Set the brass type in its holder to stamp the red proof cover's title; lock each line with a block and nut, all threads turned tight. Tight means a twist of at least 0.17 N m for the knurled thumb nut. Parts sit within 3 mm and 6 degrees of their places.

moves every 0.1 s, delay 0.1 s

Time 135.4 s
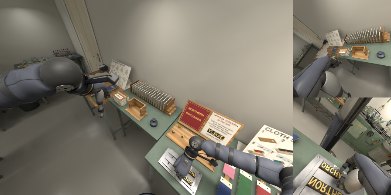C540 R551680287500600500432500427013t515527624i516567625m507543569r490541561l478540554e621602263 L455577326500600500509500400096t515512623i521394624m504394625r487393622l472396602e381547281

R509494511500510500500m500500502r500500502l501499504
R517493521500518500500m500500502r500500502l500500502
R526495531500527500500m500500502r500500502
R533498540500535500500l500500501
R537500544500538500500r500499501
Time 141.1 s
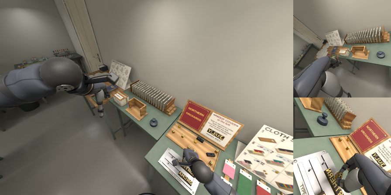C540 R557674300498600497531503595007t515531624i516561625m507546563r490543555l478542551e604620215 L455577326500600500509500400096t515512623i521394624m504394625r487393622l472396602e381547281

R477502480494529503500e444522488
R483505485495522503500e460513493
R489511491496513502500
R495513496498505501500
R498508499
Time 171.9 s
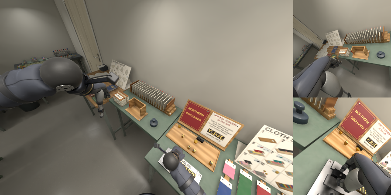C540 R544683310500600500570500572008t515530624i516561626m506545562r490542556l478542551e573637225 L455577326500600500509500400096t515512623i521394624m504394625r487393622l472396602e381547281

Rt500497500i500504500
Rt500497500i500504500
Ri499503500m500499503r500499502l500499502
Rm500498507r500499504l500499503
Rm500499508r501497505l501497504
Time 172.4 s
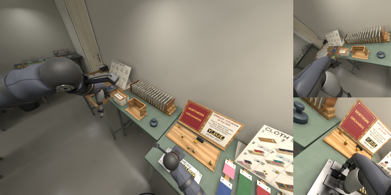C540 R544683310500600500570500572015t515526624i516567626m506545563r490542557l478541551e573637225 L455577326500600500509500400096t515512623i521394624m504394625r487393622l472396602e381547281

Rm500500506r500499506l501499505
Rm500500505
Rm500500502r500501503l500500503
Rm500500502r500500502
R500499499r500500502l500500502
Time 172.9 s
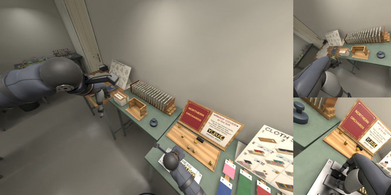C540 R544683310500600500570500572015t515526624i515567626m507543573r490541564l478539558e573637225 L455577326500600500509500400096t515512623i521394624m504394625r487393622l472396602e381547281

R500496499m500500502l501500501
R500491500
R501490501
R503492501
R510493505
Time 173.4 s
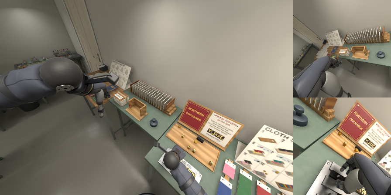C540 R545679310500600500570500572014t515526624i515567626m507543574r490540566l479539559e573637225 L455577326500600500509500400096t515512623i521394624m504394625r487393622l472396602e381547281

R521493511
R533494517e520496511
R544497522500501500500e526494513
R549500525e526493513
R550500526e525492513
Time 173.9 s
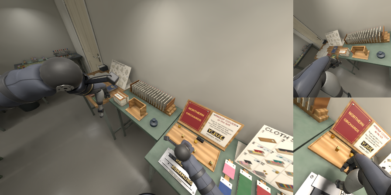C540 R561677319500600500570500571014t515526624i515567626m507543574r490540566l479539559e581636229 L455577326500600500509500400096t515512623i521394624m504394625r487393622l472396602e381547281

R551499526500501500500e525491514
R551499525e523490515
R550500525e522490515
R550500526e520490516
R546500523500501500500e517490516
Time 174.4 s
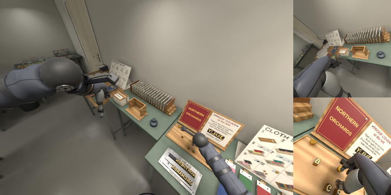C540 R589677333500600500571500570014t515526624i515567626m507543574r490540566l479539559e594631237 L455577326500600500509500400096t515512623i521394624m504394625r487393622l472396602e381547281

R538501519e513492514
R525504513e507495509
R512507506e502499504
R504507502e499501501
Re499501500
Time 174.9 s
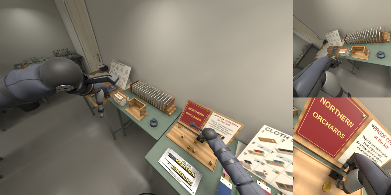C540 R604679340499600500572501570014t515526624i515567626m507543574r490540566l479539559e600627243 L455577326500600500509500400096t515512623i521394624m504394625r487393622l472396602e381547281

hold
hold
R501503500
R501506501
R501511502
R500514501
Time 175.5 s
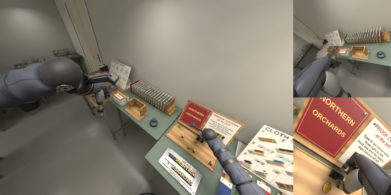C540 R605681341500600500572500570014t515526624i515567626m507543574r490540566l479539559e599627243 L455577326500600500509500400096t515512623i521394624m504394625r487393622l472396602e381547281

R500511500
R500505500t500504500i500494500
Rt500505500
Rt500505500i501493500
R500501499t500505500i500498499
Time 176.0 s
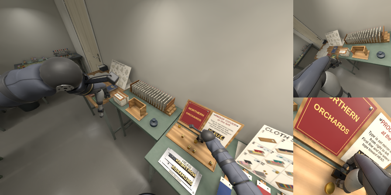C540 R605685341500600500572500570011t515529624i515565626m507543574r490540566l479539559e598628244 L455577326500600500509500400096t515512623i521394624m504394625r487393622l472396602e381547281

R500501499500500500500t500502499i501493498m500500499
Rt501506498i502489497m500500498r500500498l500500499
Rt501510496i502484495m500500497r500500497l500500497
Rt501512496i502483494m500500497r500500497l501500497
R499500499i503482495m500500497r500500497
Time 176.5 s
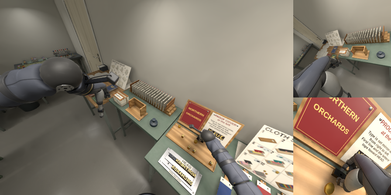C540 R605685341500600500572500570006t515533624i515564626m507543573r490540564l479539558e598628243 L455577326500600500509500400096t515512623i521394624m504394625r487393622l472396602e381547281

R499495499i503483495m500500497r500500497l501501498
R498488499m500500497l500500498
R498482498m500500497r500500497l500500498
R496480497t502513496i502486495m500500497l500500498
R486483491
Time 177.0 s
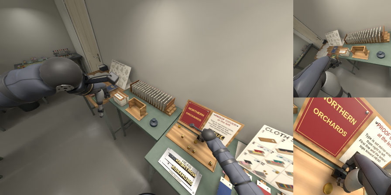C540 R604681341500600500572500570006t515532624i516561626m507544568r490540560l479539554e599628243 L455577326500600500509500400096t515512623i521394624m504394625r487393622l472396602e381547281

R474489485m500500497r500501498l500501498e497502489
R462495479500499500500
R454498474
R451500471500499500500m500501498r500501499l500501499
R451500471
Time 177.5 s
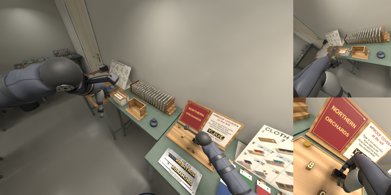C540 R588676332500600500571500570006t515532624i516561626m507544564r490541557l478540552e595630236 L455577326500600500509500400096t515512623i521394624m504394625r487393622l472396602e381547281

R451500472500499500500e480508484
R451500472r499501499e480507486
R451500472499499500500
R451500472
R451500472500499500500
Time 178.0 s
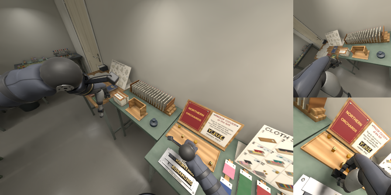C540 R561676316500600500570499572007t515532624i516561626m507545563r490542556l478541551e583635227 L455577326500600500509500400096t515512623i521394624m504394625r487393622l472396602e381547281

R453500472500498500500e476504486
R461500477e481502490
R471500483e490501498
R482501490e500501504
R492502495e504501505
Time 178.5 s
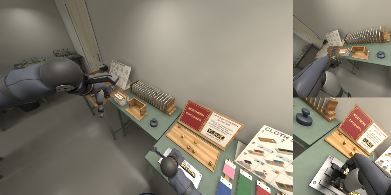C540 R538676303501600501568499573007t515532624i516561626m507545563r490542556l478541551e572637221 L455577326500600500509500400096t515512623i521394624m504394625r487393622l472396602e381547281

R497501498e503500503
hold
R500500500
hold
hold
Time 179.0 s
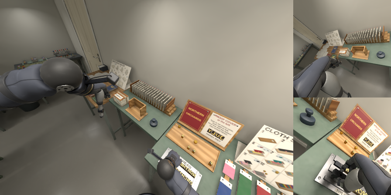C540 R536677301501600500568499573007t515532624i516561626m507545563r490542556l478541551e572637223 L455577326500600500509500400096t515512623i521394624m504394625r487393622l472396602e381548281

hold
R500500500
R500502500500501501500
R500504500
R500504500500501500500
R500504500
